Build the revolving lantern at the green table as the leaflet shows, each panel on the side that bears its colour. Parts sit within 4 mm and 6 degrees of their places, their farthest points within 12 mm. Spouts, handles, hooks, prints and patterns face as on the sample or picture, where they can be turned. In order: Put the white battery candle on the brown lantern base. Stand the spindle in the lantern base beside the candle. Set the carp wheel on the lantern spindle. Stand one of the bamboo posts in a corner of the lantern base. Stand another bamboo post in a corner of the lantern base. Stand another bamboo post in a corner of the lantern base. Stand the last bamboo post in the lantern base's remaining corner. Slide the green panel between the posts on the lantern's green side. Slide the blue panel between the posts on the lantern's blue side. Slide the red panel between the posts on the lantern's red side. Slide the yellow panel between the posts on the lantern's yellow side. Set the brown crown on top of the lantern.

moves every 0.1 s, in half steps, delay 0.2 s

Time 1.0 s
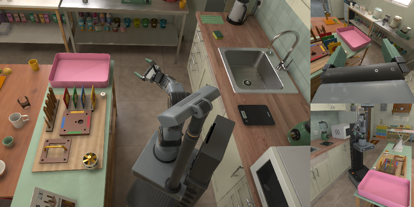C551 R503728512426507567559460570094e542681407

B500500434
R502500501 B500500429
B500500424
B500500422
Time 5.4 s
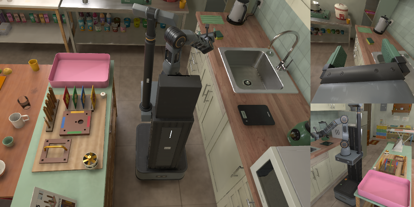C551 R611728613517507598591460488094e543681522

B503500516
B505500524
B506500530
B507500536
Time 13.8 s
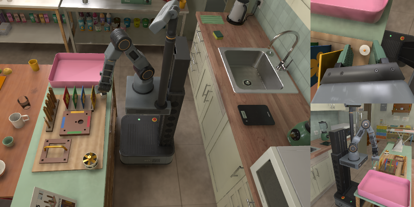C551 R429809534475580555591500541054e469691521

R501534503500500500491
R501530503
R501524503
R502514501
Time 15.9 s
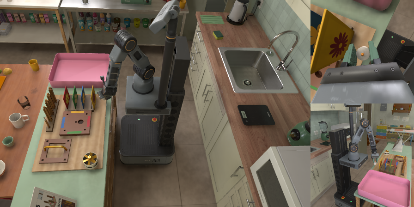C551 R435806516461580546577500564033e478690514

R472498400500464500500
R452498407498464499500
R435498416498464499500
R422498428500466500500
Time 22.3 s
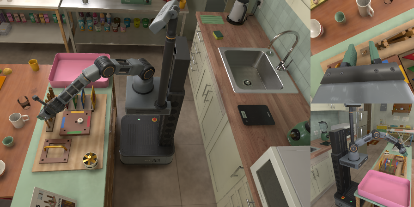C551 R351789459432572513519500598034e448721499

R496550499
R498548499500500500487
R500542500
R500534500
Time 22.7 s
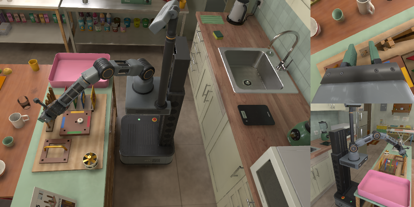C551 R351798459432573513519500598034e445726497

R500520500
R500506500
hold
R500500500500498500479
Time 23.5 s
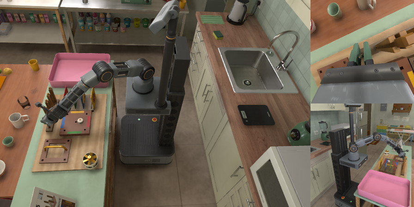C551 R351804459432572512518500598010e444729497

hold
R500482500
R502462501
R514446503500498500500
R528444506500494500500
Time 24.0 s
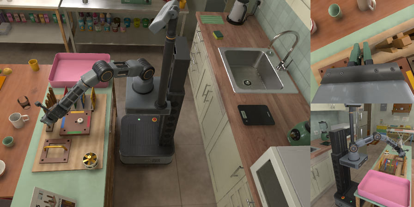C551 R351801459432572512518500598010e445728497

R556460515500488500500
R585482524500484500500
R598492528501484498500
R600494529501484498500
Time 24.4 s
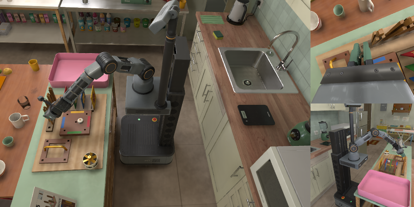C551 R363792462431572506510501600010e454711502

R599496527501482498500
R593498524501482498500
R571512520500486500500
R546528513500492500500
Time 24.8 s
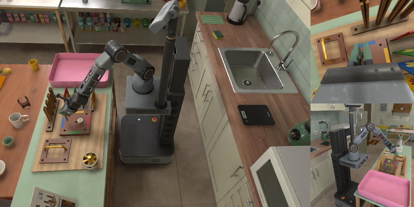C551 R385790468431573497496500600010e466697509

R521528506
R506518502
R500510500
hold
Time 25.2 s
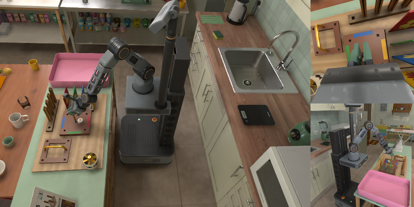C551 R391795470431573495493500600010e467696509

R500500500
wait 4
R500502500
R500506500
R500512500
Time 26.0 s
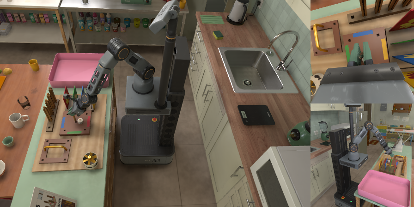C551 R391796470431573495493500600010e467697509

R502518501
R502522501
R500524500
R497526501
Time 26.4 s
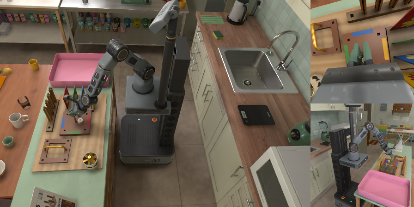C551 R391800470431573495493500600010e465698507

R497528501
R497520501
hold
hold
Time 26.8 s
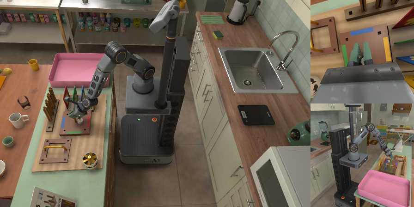C551 R391803470431572495493500600010e464700506

R500506500
R500500500501500498516
hold
R502498501
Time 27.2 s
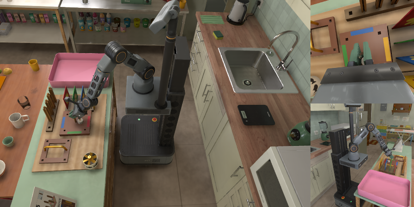C551 R391803470432573495493500600010e464700506

hold
hold
hold
hold
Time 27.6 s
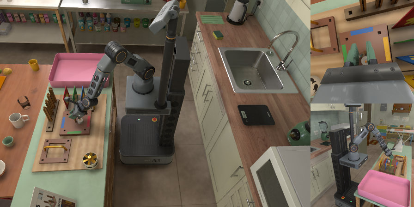C551 R391803470432573495493500600026e464700506

hold
R500482500
R500460500
R500438500
R501428496500498500518
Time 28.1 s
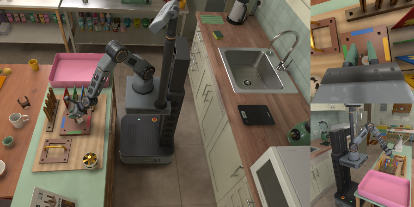C551 R391799470432573495493500600026e466698508

R512436474500494500500
R525452450500488500500
R536478426501482498500
R546502413501478498500
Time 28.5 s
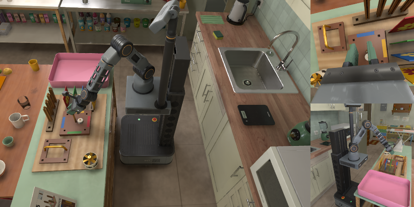C551 R394785465432573492488500599035e473692512

R548512407501478498500
R549512405501478498500
R548512407501476498500
R550512408501476498500
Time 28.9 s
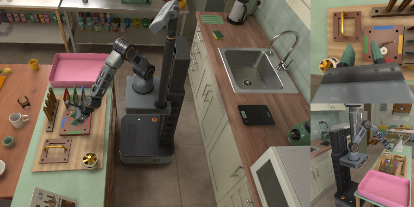C551 R405786444435574481471499596044e476695504

R550510408501476498500
R550512408499476497500
R550512408499476497500
R550512408501476496500
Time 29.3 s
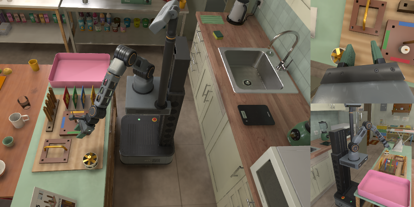C551 R416789424441575470454499589044e478700496

R547516409501476498500
R544526418499478497500
R529540445499484497500
R514546473500492500500
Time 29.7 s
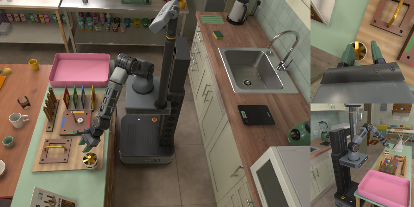C551 R425792406447576462441499581044e479705489

R505536491500496500500
R500522500
hold
R499504502
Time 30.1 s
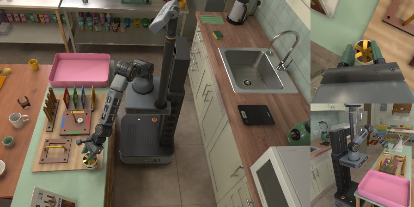C551 R428800400450576459436500577044e479712482

hold
hold
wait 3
R500512500
R500526500500500500484
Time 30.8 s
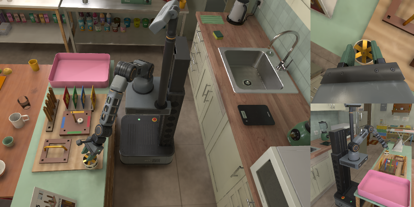C551 R428801400450576459436500577044e479712482

R500532500
R500526500
R499516502
hold
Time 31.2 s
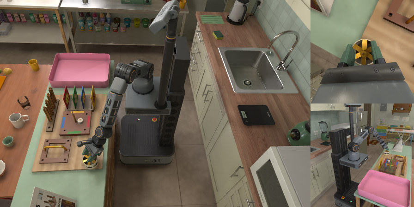C551 R428806400450577459436500577041e478715480

hold
R500500500500500500472
hold
hold
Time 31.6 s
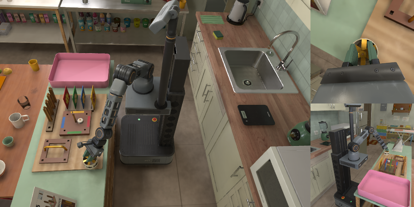C551 R428808400450576459436500577023e478715480

hold
hold
hold
R499480502500502500500
R498458506500504500500
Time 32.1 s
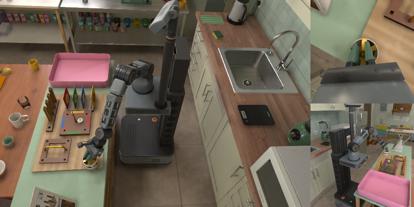C551 R428808400450576459436500577016e478715480

R490438522500512500500
R478430541500520500500
R466434562500526500500
R458444578500530500500
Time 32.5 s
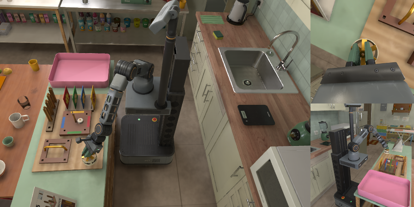C551 R426796405447576463443500582016e479708485

R453450585500532500500
R454452587500532500500
R454454587500530500500
R455454586502530501500
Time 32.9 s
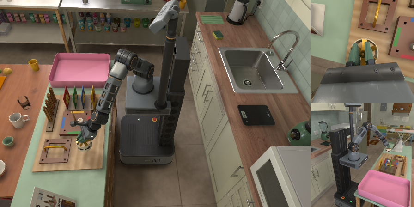C551 R416784423440576476464500593016e479699496

R455452586502532501500
R455452586500532500500
R454452587500532500500
R454452587500530500500
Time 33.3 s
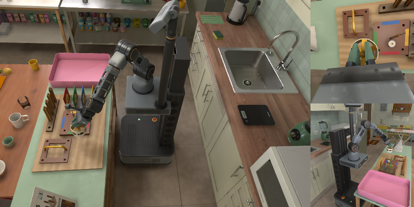C551 R408775440436576489483500599016e479694504

R454454587500530500500
R455460586502532501500
R459488581502530501500
R465522570500528500500
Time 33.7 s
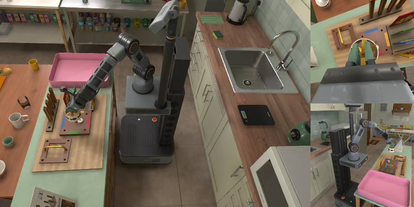C551 R397765459436576504507501600016e479690513

R477550543500518500500
R492562514
R500562500
R503556499
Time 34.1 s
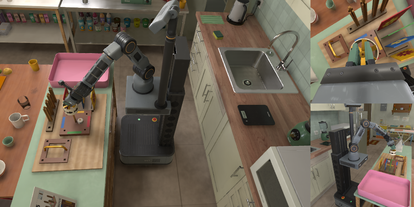C551 R391773471437576515523500597016e475691513

R502540501
R500522500
R500510500
hold
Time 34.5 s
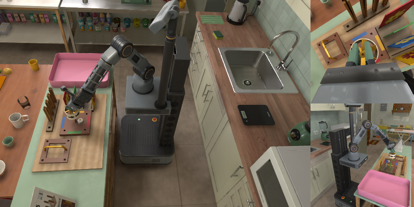C551 R391782471437576514523500597016e471694510

hold
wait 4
R500502500
R502506501
R502512501
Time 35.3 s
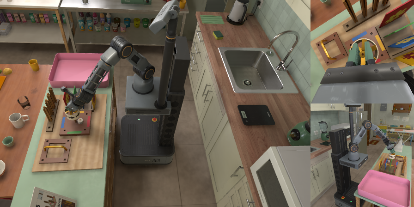C551 R391782471437576514523500597016e471694510

R500516500
R500520500
R500520500
R500522500
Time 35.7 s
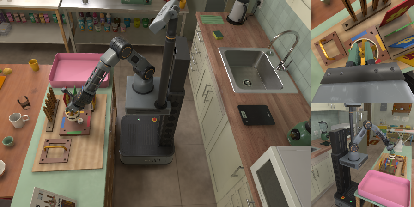C551 R392786471437576515523500597016e470695509

R500526500
R500528500
R500526500
R500514500
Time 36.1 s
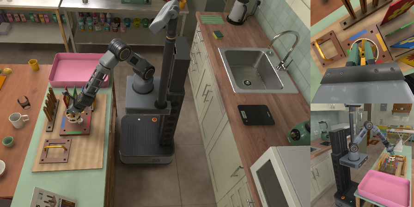C551 R392791471437576515523500597016e469697507

hold
hold
R499502502500500500516
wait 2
R500502500
hold
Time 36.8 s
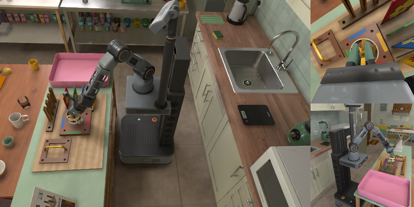C551 R391793471437576514523500597016e467698506

R500500500
hold
hold
hold
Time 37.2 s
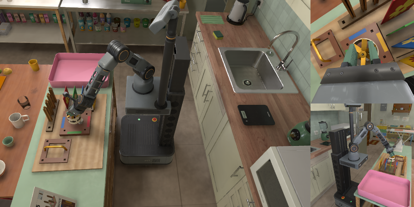C551 R392793471437576514523500597032e467698506

hold
R500482500
R498460499500498500508
R485442501500496500500
R465436502500492500500
R435452501500484500500
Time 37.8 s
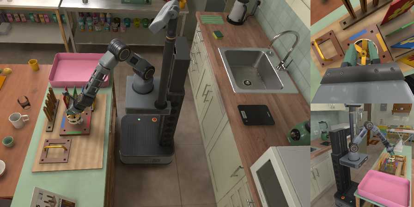C551 R391788471437576514522500598032e469695509

R410474500500480500500
R399486501500478500500
R399486501500478500500
R401486501500478500500
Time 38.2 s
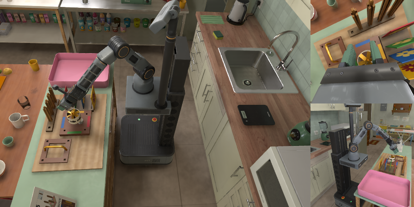C551 R375778471436577506510500600040e463698511

R406490501499478502500
R427506500499484502500
R453522499499490502500
R478524500500494500500
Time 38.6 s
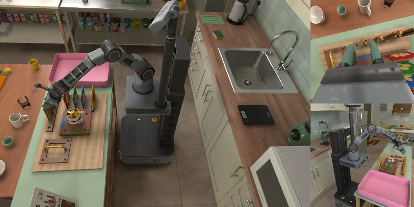C551 R354776471436576496494500600040e452706511

R494518500
R500508500
hold
hold
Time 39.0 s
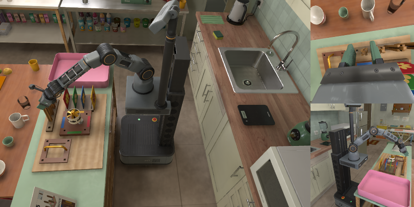C551 R350780471436576494490500600040e450709511

hold
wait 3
R500518500
R500536500
R500542500
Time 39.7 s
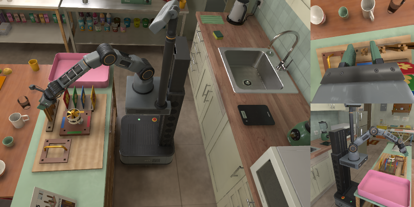C551 R350781471436576494490500600040e449710511

R502540501500500500490
R502536501
R500532500
R500518500
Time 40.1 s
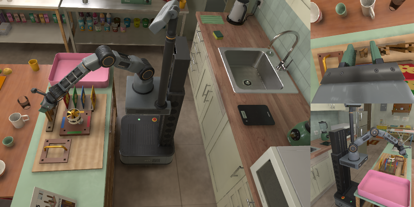C551 R350790471436576494490500600039e447713509

hold
hold
R499500502500500500470
hold
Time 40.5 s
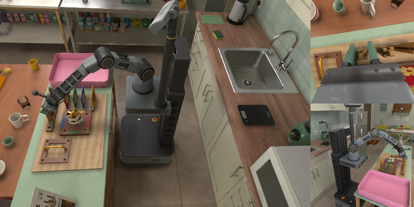C551 R350793471436576494490500600030e446714509

hold
hold
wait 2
R500480500
R501460498
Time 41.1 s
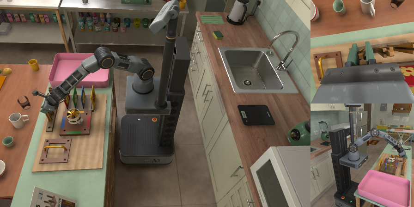C551 R350793471436576494490500600019e446714509

R508438490
R519430479
R542450456
R563478436
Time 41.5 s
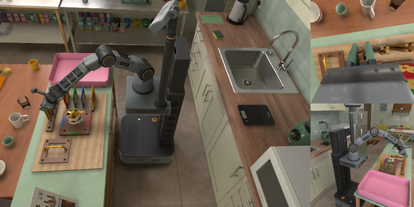C551 R351783470436576494490500600019e451709510

R577494433
R586500443
R595502457
R601504470
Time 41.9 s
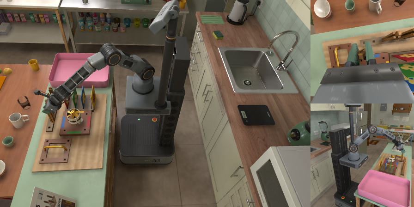C551 R366778457436576494490500600019e460703506

R604504486
R603504498
R603504511
R597506520
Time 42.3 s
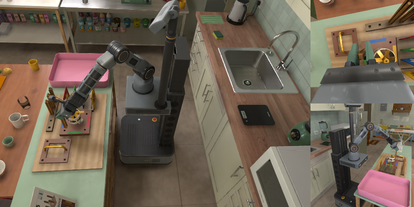C551 R386779452436576494490500600019e468698506

R574516519
R546528515
R521530508
R505520504
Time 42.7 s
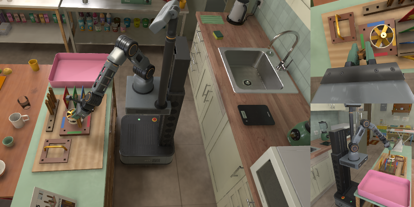C551 R406781455436576493490500599019e479691510

R500510500
R500504500
hold
hold
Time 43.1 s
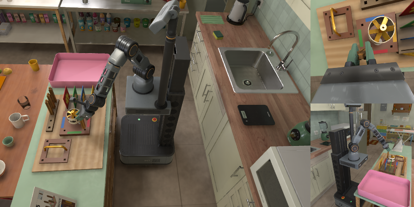C551 R409786456436577494490500600019e479692509

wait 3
R500502500
R500506500
R502512501
R502516501
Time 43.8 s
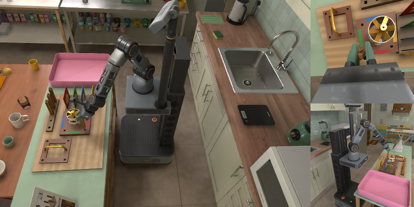C551 R409786456436577494490500600019e478692508

R500520500
R500524500
R497526501
R497534501
